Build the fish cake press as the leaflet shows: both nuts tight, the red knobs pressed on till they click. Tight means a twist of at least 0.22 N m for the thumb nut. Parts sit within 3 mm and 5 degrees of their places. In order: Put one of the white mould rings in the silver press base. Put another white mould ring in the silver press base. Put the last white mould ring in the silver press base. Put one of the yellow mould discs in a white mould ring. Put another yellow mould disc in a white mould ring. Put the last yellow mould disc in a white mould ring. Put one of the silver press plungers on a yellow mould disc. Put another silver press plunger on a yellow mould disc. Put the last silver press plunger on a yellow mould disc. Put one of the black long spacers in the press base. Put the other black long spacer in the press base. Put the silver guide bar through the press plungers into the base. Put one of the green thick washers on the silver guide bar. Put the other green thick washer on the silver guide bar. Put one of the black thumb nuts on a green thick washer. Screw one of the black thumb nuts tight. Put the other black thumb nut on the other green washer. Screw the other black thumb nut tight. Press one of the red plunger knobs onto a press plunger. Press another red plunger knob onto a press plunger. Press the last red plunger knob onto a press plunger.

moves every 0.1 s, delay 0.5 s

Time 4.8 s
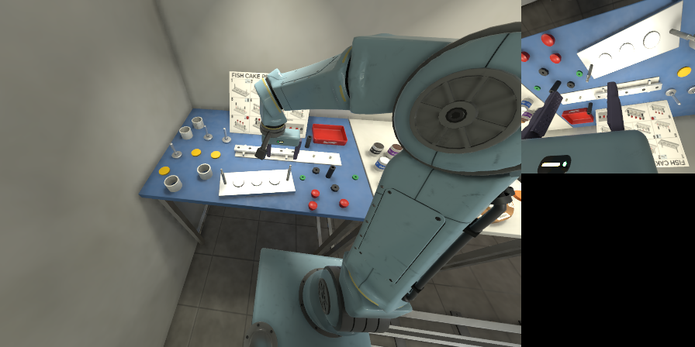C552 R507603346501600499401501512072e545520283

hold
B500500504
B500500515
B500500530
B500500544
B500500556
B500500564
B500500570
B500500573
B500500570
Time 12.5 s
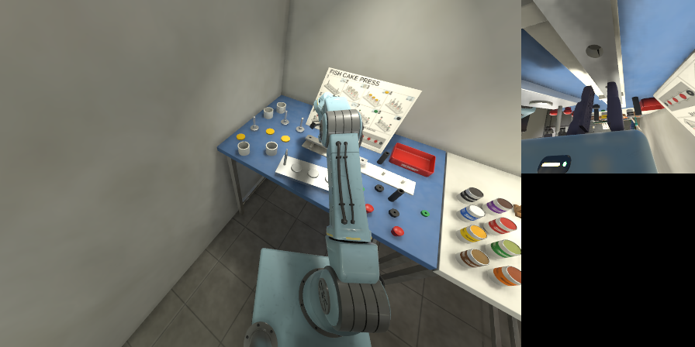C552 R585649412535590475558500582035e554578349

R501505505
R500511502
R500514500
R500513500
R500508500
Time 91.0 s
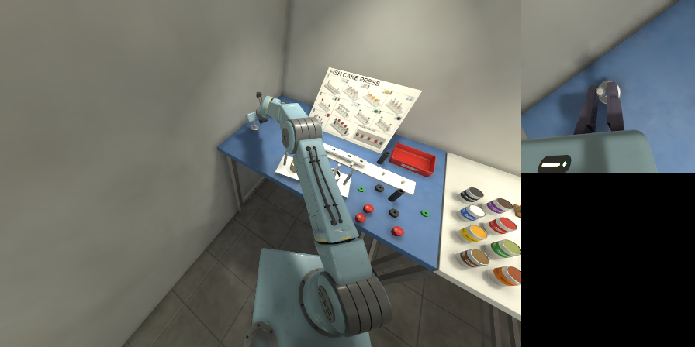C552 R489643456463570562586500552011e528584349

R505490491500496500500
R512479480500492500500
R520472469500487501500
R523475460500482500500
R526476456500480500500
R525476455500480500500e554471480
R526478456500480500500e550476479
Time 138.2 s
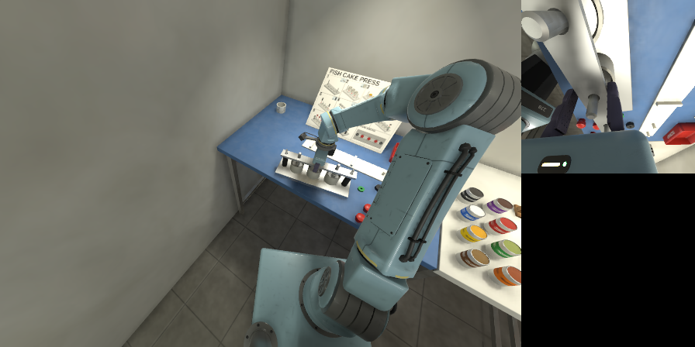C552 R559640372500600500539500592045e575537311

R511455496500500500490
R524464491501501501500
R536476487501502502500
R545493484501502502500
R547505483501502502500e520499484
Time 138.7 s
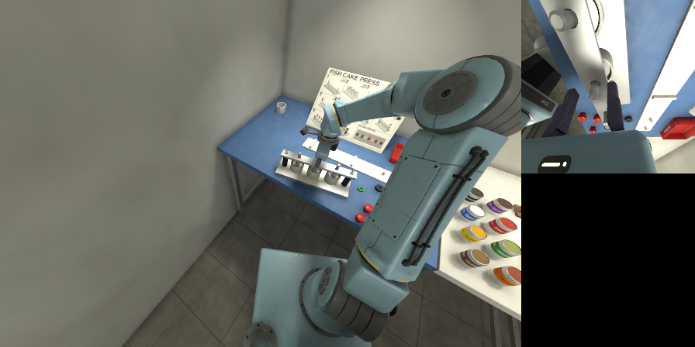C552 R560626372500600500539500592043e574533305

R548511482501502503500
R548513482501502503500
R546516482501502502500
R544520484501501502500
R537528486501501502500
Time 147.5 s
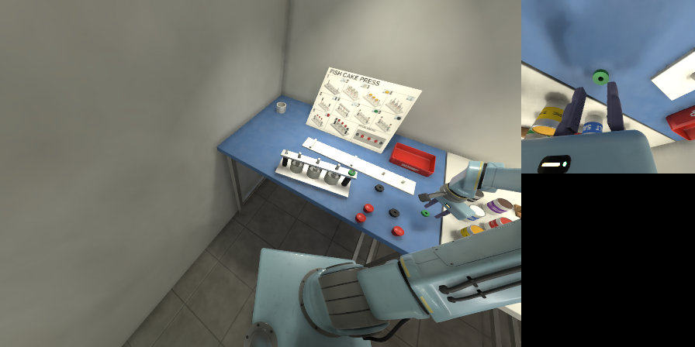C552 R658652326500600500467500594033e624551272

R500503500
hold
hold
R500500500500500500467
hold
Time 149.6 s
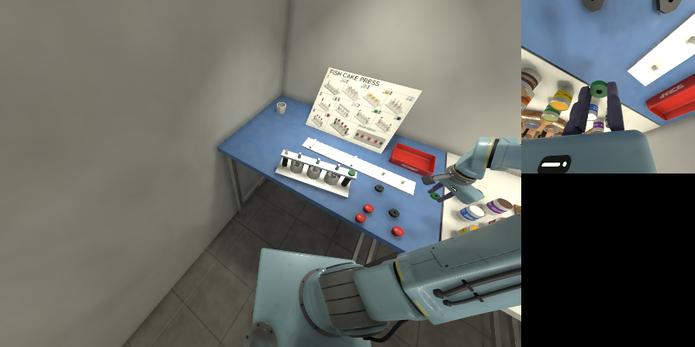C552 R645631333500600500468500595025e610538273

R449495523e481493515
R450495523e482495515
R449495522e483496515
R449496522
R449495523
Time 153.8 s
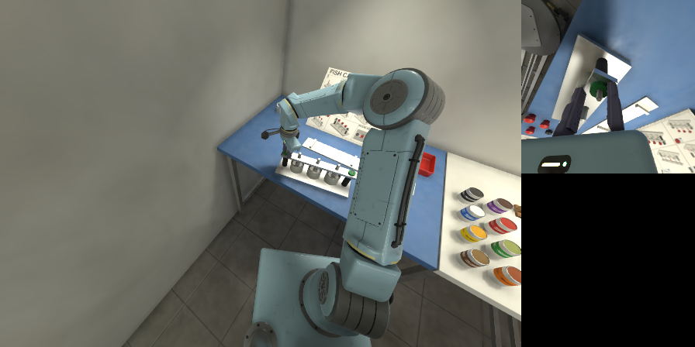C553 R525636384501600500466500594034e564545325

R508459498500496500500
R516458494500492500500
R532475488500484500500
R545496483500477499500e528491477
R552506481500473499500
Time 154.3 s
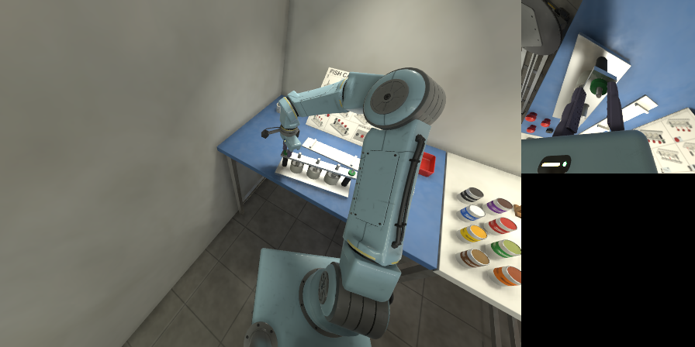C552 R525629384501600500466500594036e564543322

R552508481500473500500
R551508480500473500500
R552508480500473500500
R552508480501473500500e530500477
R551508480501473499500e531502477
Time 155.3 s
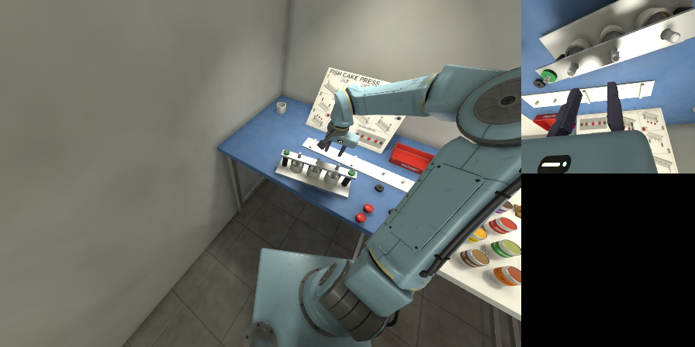C552 R569623368500600500409500541040e591535297

R552508480500473499500e528512477
R550511481500474499500e527513479
R547516482500476499500e526516482
R533531488500483499500e524520493
R516544494500491499500e522523505
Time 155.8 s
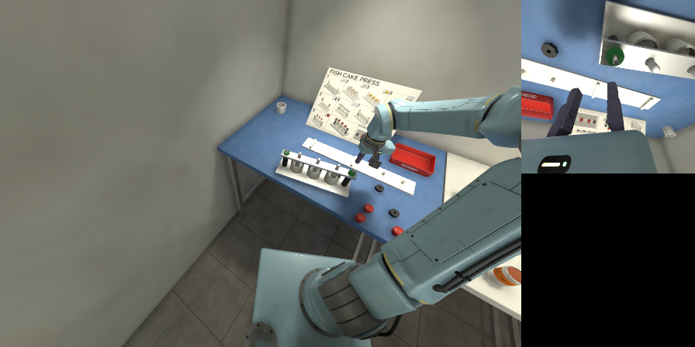C552 R598627358500600500400500491040e606539284

R505543498
R501533500
R499518500500500500500
hold
hold
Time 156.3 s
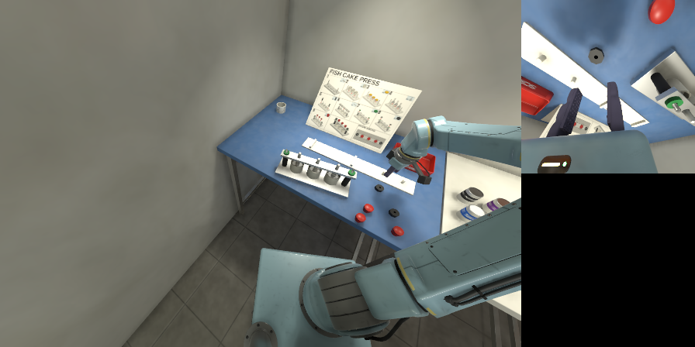C552 R620639350500600500412500452040e620549279

hold
R500510500501498500500
R501519499501496500500
R501522499
R500518500500499500500
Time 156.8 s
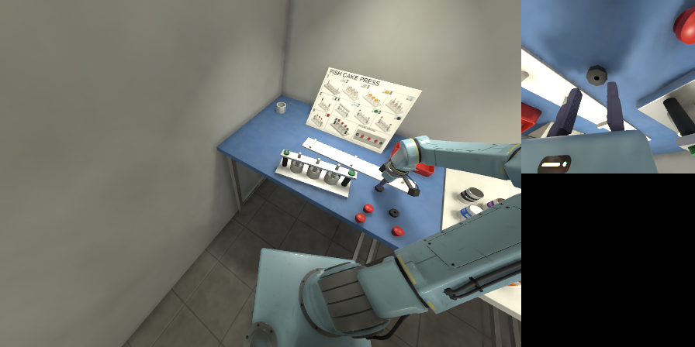C552 R621650349500600500413500451040e623553282

R500510500
hold
R500500500
R500500500500500500460
hold
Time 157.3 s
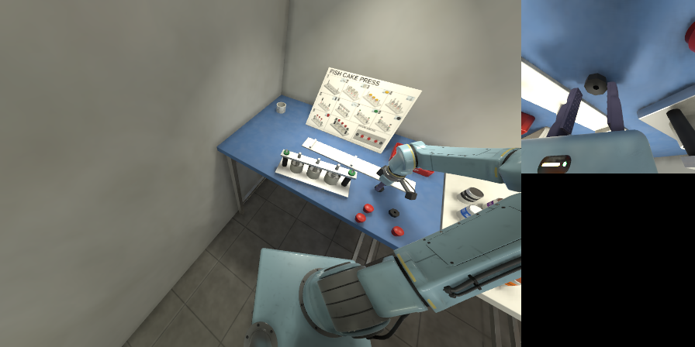C552 R621658349500600500415500448040e626557284

hold
hold
hold
hold
R500486500
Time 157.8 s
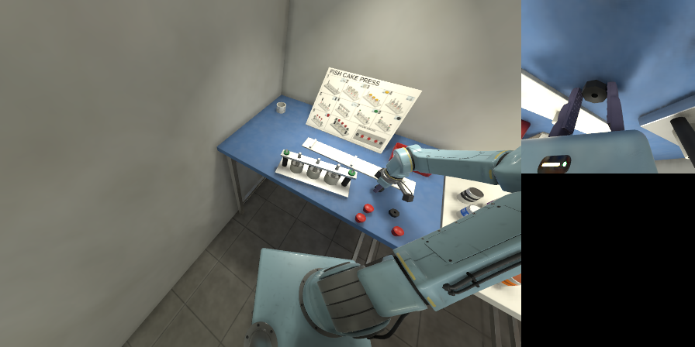C552 R621659349500600500415500448031e626558285

R499471500e493486489
R493460500500498500500e488480486
R487456501500496500500e483476487
R476456502500494500500e479475491
R467462502500491500500e478477494
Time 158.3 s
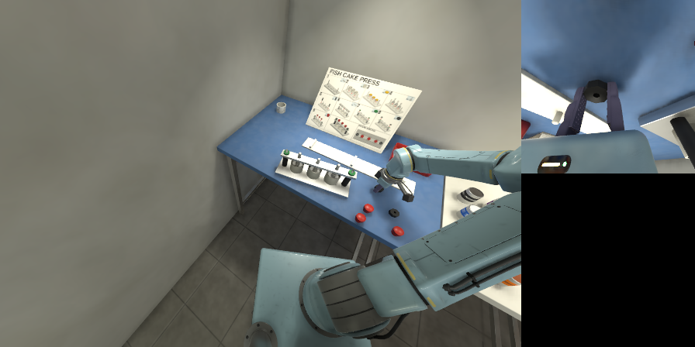C553 R621657349500600500415500448031e625556284

R460470503499489500500e479481498
R455475504500488500500
R453479504500488501500
R454482504500488501500
R465492503500491500500
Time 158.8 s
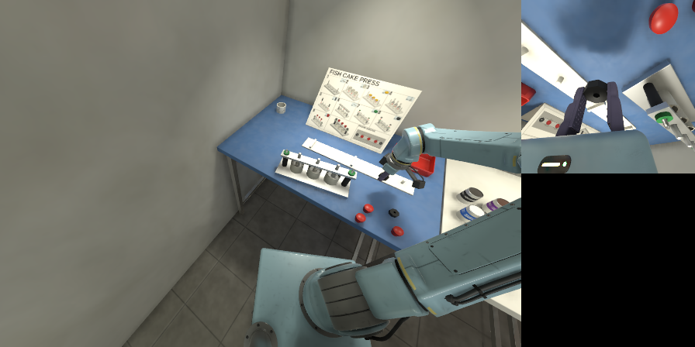C552 R609634350500600501421501438031e616544278

R478501502500494500500
R490504501
hold
hold
hold
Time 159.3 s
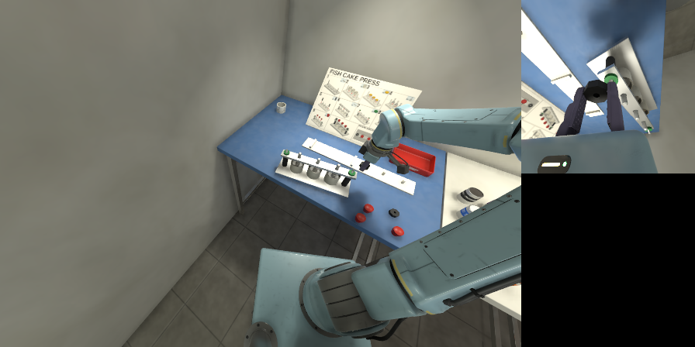C552 R587625351500600501435501424031e605536280

R500506500e506505503
R499512500499500500500e508508506
R499512501e505506507
R499509500e502503504
R500509499e502503503
R500509500e503503503
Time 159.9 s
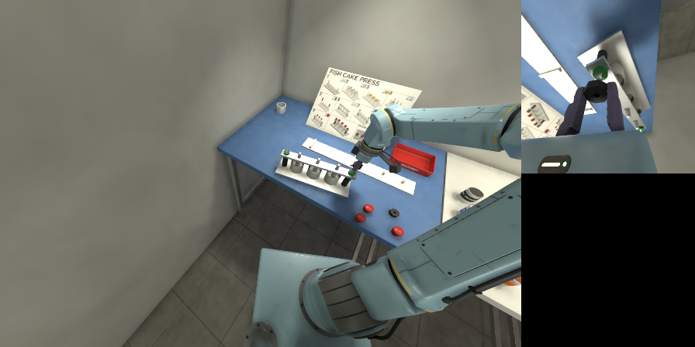C552 R586627351500600500436500423031e606537282

Re502502502
hold
R501501499500500500500
hold
R500501500500503500500
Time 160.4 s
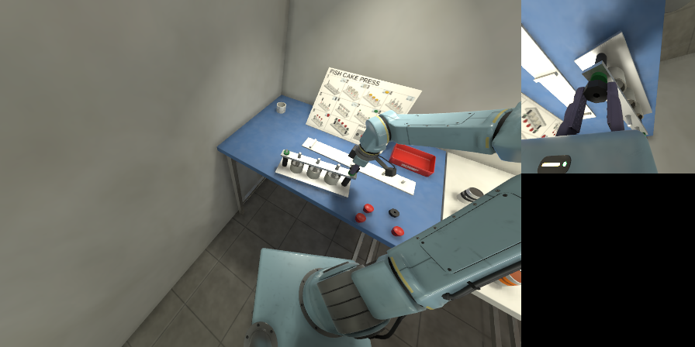C552 R585632351500600500436500423031e608540284

R499501501500517500500
R498501503500533501500
R497502505500544500500
R498502506500550500500e483491509
R499502507500553500500e484493509
R500502507500553500500e483494509
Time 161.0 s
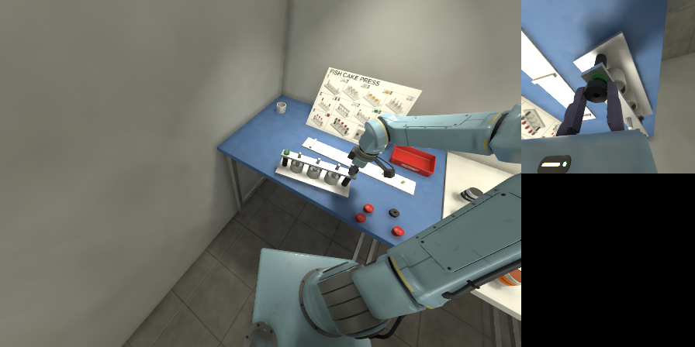C552 R585633352500600500433500426031e607539285

R502502507500555500500e483494510
R503503506500556500500e483495510
R505503506500557500500e484496510
R506503505500558500500e485497509
R507503503500559499500e486497509
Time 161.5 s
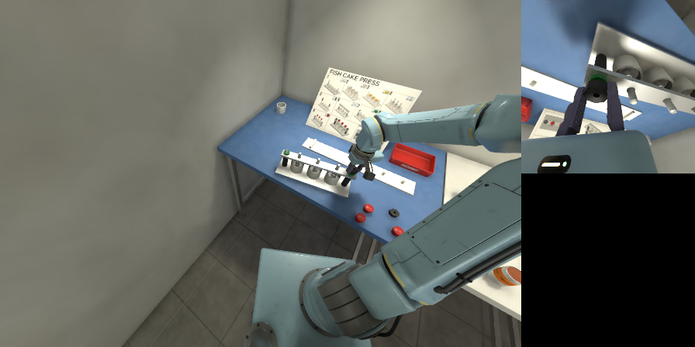C552 R584633355501600501400501503030e598535289

R508504502500559499500e487497508
R508504500500560499500e487497507
R508504498500559499500e488498506
R508504496500559499500e488497505
R507504495500559499500e488497505
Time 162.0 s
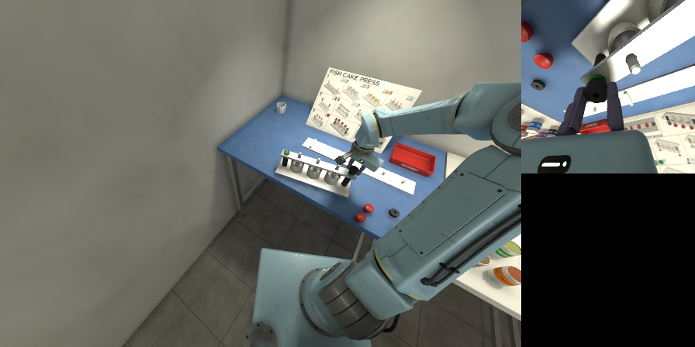C552 R586632358503600499453502588030e589532294

R505504494500551499500e489498504
R503504495500538499500e492499503
R502504496500524499510
R501504498500511499500
hold
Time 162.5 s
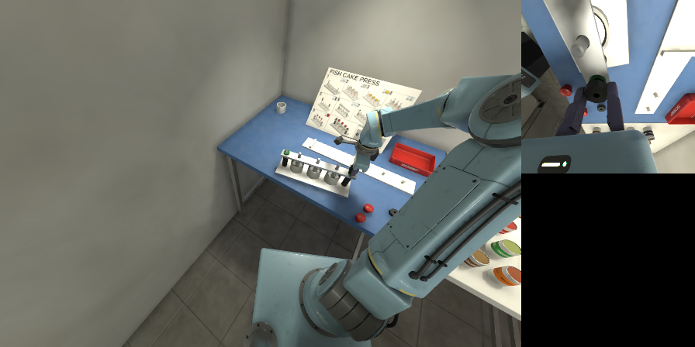C552 R590632357502600497567501574030e583531296

hold
R500500502500491500500
R500500505499475500500
R499500507499461500500
R496500506500451501500
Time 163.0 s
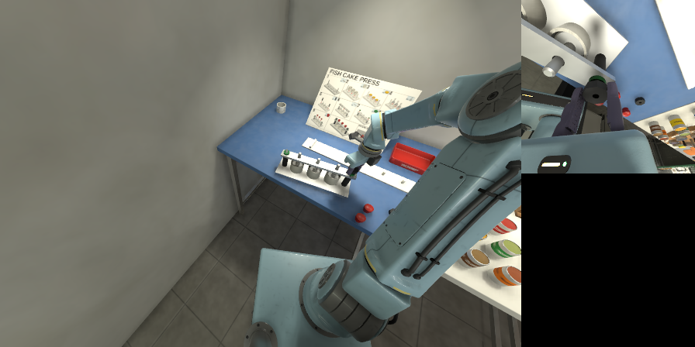C552 R591633356502600496590500543041e580530296

R493500505500447501500e513504497
R491500504500445500500e514504496
R491500502500445500500
R491499499500444501500
R491500497500445501500
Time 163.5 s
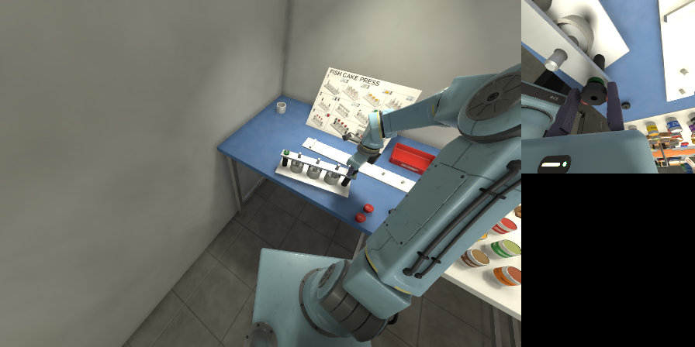C553 R591633358503600496564501577041e583531297

R491500496500444500500e514503493
R492500495500444500500e515504492
R495500493500445500500e515504491
R496499492500446500500e516504490
R497499491500447500500e516505490
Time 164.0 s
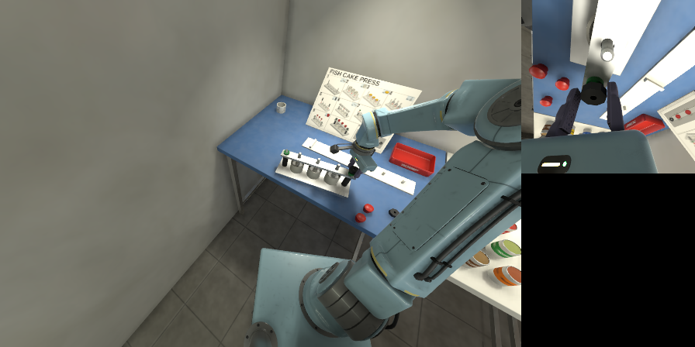C552 R586633358503600499456502590041e589533294

R499500491500447500500e517507489
R502500491500447500500e518508489
R504500491500448501500e523511489
R505500493500449501500e525513490
R506500494500450500500e522513492
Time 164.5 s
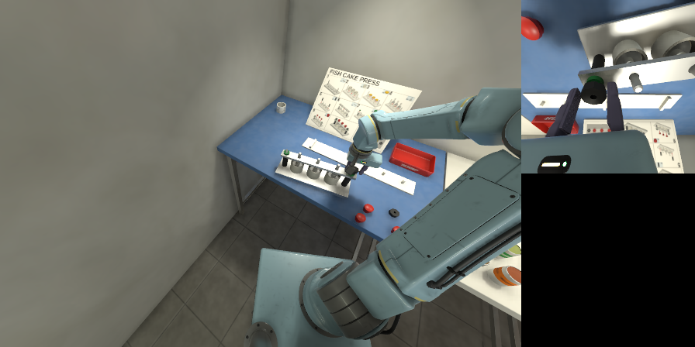C552 R583633355502600501400501507041e598535289

R506500495500451500500e519512493
R507500496500452500500e517512494
R508500498500452500500e516512495
R508500499500452500500e515512496
R509500501500452500500e514512498
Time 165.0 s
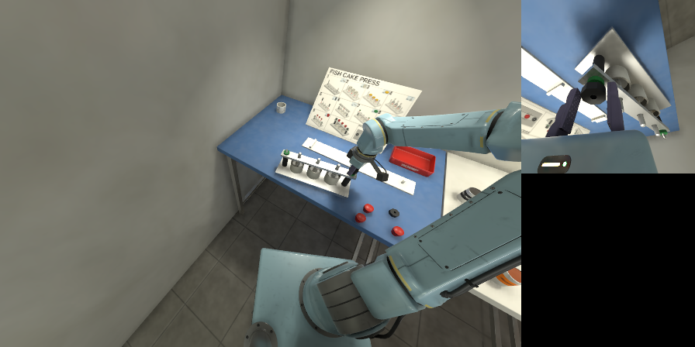C552 R585633350499600500438499421041e610541284

R508500502500452500500e512512500
R507500503500452500500e511512501
R507500505500452500500e512514502
R506500506500453500500e519524504
R502501506500460500500e518523505
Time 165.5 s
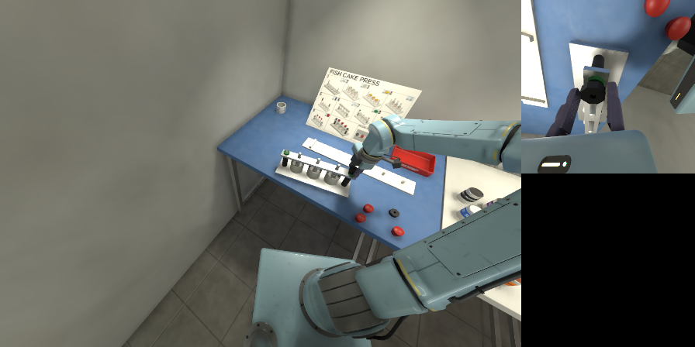C552 R588633349499600498516498401041e618548282

R500501505500469500500e508512506
R498500504500482500500
R499500501500494500460
R500500500
hold
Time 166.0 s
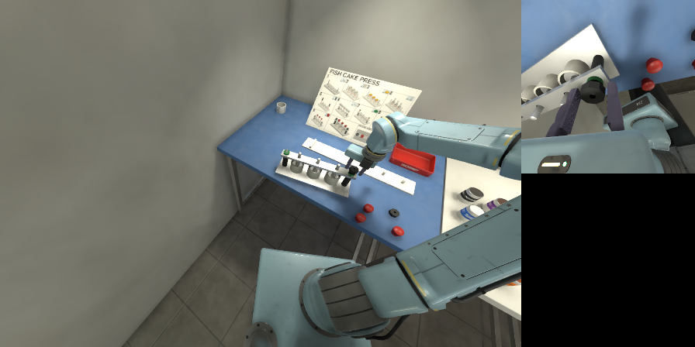C552 R592633352500600496587498450041e626557283

hold
hold
hold
hold
hold
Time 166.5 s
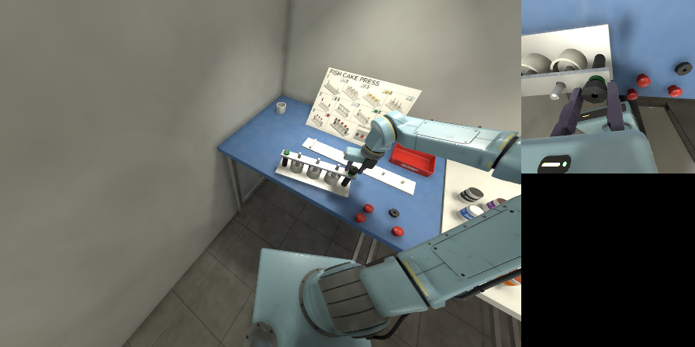C552 R591633353500600496596499471031e626558284

R500500498500517500500
R499500496500535500500
R497501495500546500500e480475496
R496501495499551500500e458456499
R495501496499553500500e444450504
R495502497500552500500e446459506
R495502499500552499500
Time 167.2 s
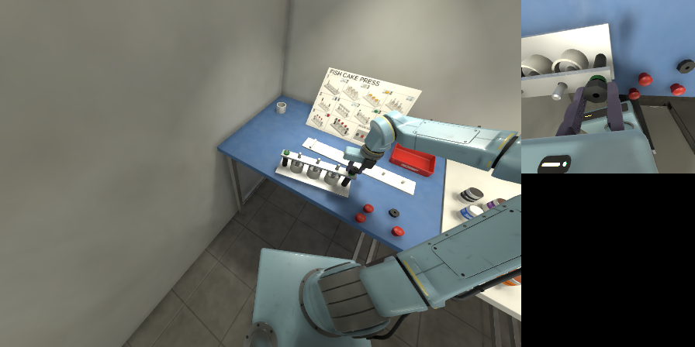C552 R591633353500600496589498455031e625557284

R494502500499553499500
R494502501499553500500
R495502502499554500500
R495502503499555500500
R496503504499555499500e481494510
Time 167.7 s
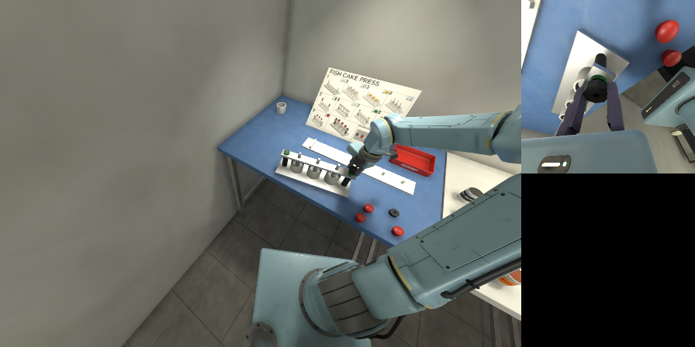C552 R588633351498600499507499400031e602536285

R497503505499555500500e484496510
R498503506499555500500e484497511
R500503506499555500500e484498511
R501503506500554500500e485499511
R502504505500555500500e486499511
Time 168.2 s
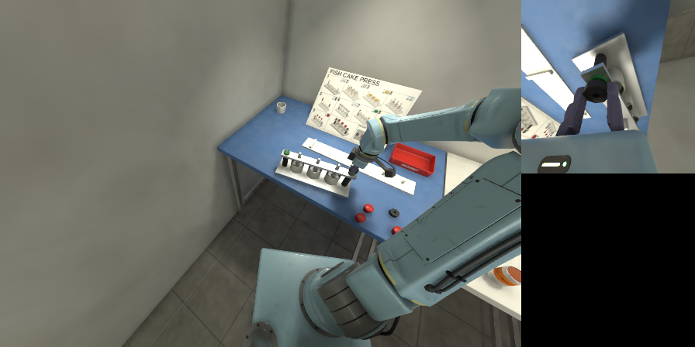C552 R585633352499600501426500432031e590531289

R503504505499556500500e488500511
R505504504499557500500e488501511
R506504503500557500500e489501510
R506504502500558499500e490501510
R507504501500558499500
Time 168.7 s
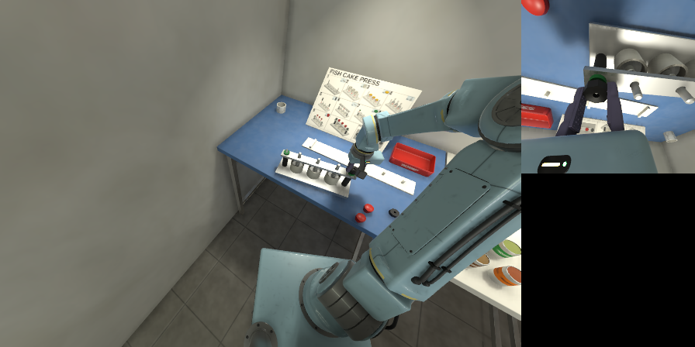C552 R584633356502600501407501536031e581529294

R507505499500557499500
R507505498500558499500
R507505496500558499500
R506505495500558499500
R505505494500554499500e493501504
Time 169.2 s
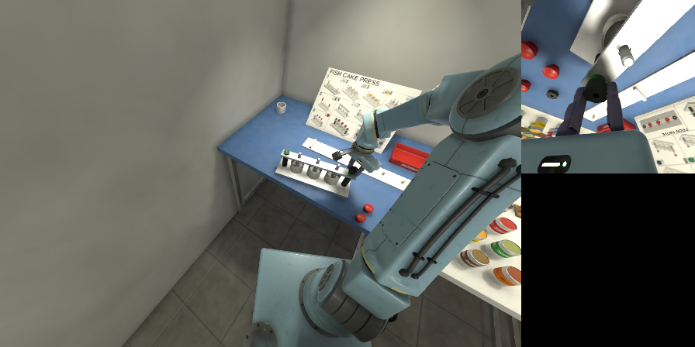C552 R587633358503600499475502597031e575529298

R503505495500543499500
R502505496500530499510
R501505498500516499500
R500504499500506499500
hold
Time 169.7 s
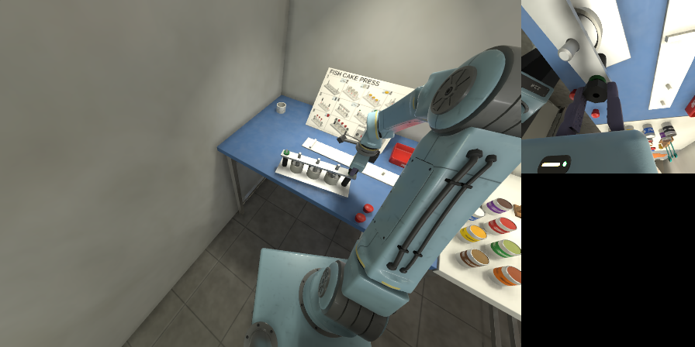C552 R591633357502600496579501562031e570529301

R500500500500496500500
R500500503500482500500
R500500506500467500500
R498500507500455500500
R495500506499448501500
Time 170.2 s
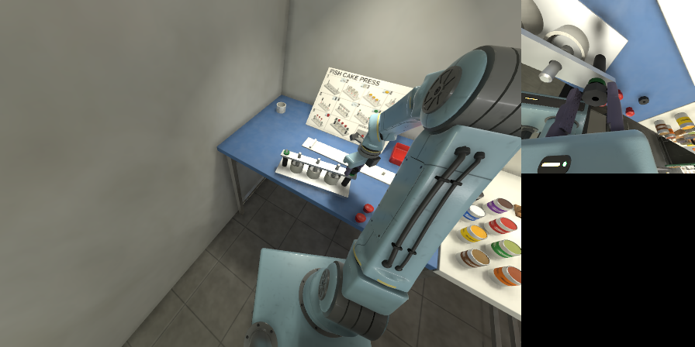C552 R591634356502600496593500537041e568529301

R492500505499445501500
R491500503500445501500e511500495
R491500501500446500500e512500493
R491500499500446500500
R491500497500446501500
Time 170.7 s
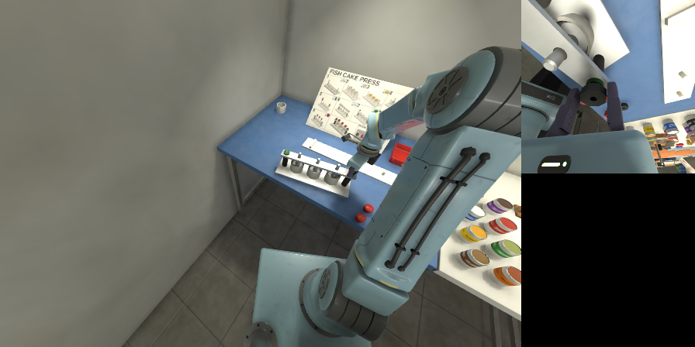C552 R591634358503600497559501581041e572530301

R492499496500445501500
R493499494500445500500
R494500493500445500500
R496499492500445500500
R499500491499445500500e517502489
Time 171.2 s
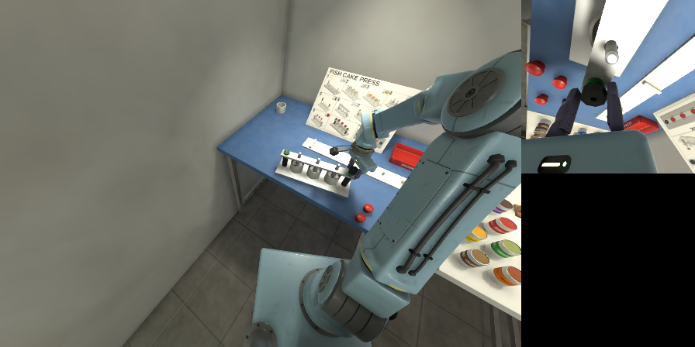C553 R586634359503600499460502592041e577530298

R500500491500446501500
R502500491500447501500
R503499492500447500500
R505499493500448500500
R507500494500449500500
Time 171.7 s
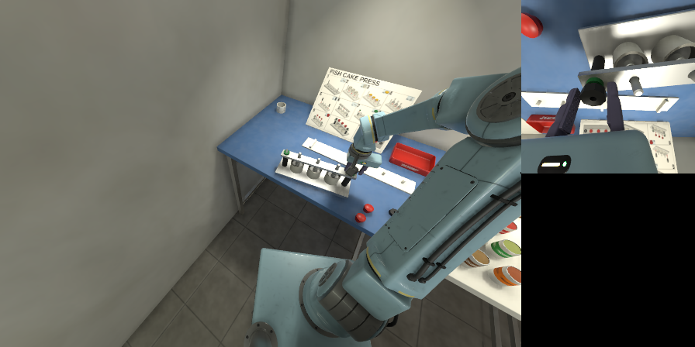C552 R583634355502600501401502512041e584530292

R507500495500448500500e524509492
R508500497500448501500e525511492
R509500498500448501500e523512494
R509500500500448500500e522512496
R509500502500450500500e525515497
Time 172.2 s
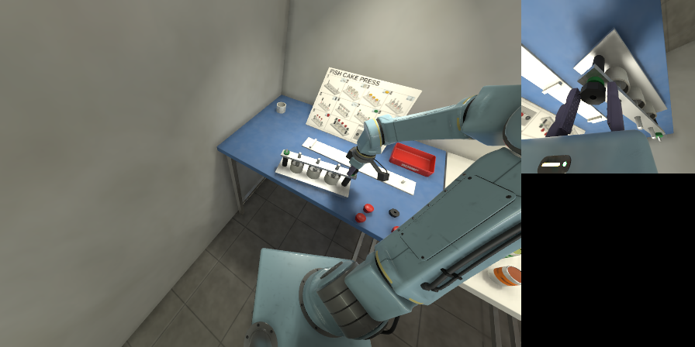C552 R585633351499600500436500423041e593532287

R508500503500449500500e534524496
R507500504500447500500e544537496
R506500506500452500500e540537500
R502500507500463500500e525527504
R498500505500478500500e511513505
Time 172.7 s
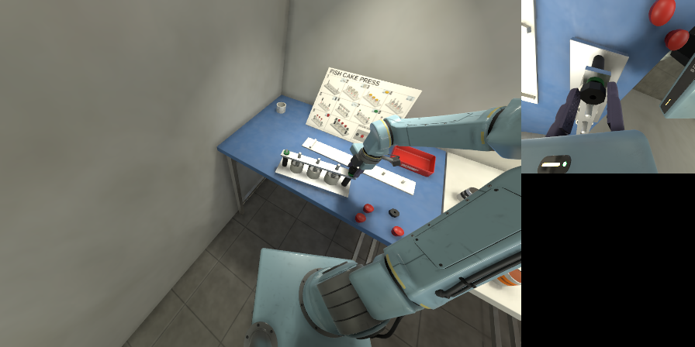C552 R590634350499600498538498407041e606539284

R498500502500491500500
R500500500500498500460
hold
hold
hold
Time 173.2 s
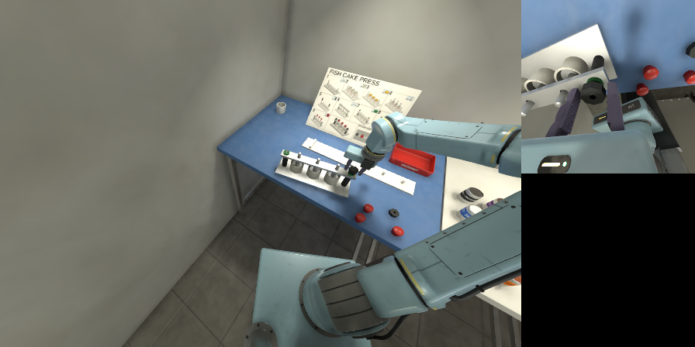C553 R591634353500600496591499459041e622553284

hold
hold
hold
hold
R500501498500517500500
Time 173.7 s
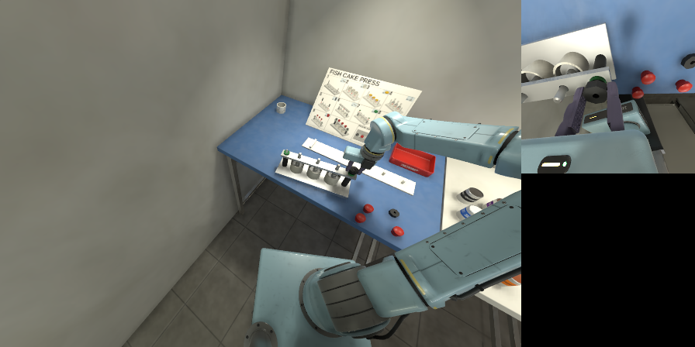C552 R591634353500600496592499461031e623553284

R498501496500535500500
R497501495499546500500e476476498
R495502496499552500500e456461502
R494502497499554500500e445458507
R494502498499555499500e450467508
R494502499499554499500e465480507
R494502501499554499500e474487507
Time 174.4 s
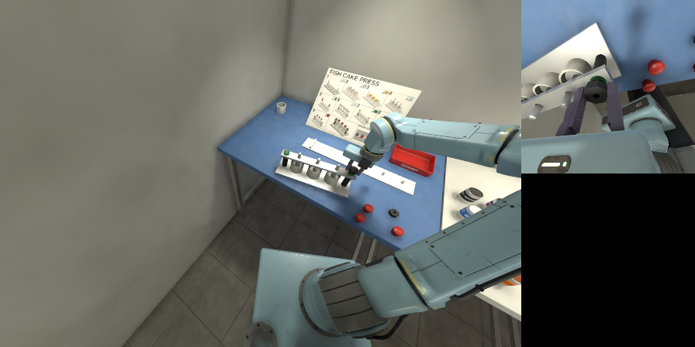C552 R590634352499600497567498426031e618548284

R494502502499554499500e478490508
R495503503499553499500
R495503505499554499500
R497503505499554500500
R498503506500554500500
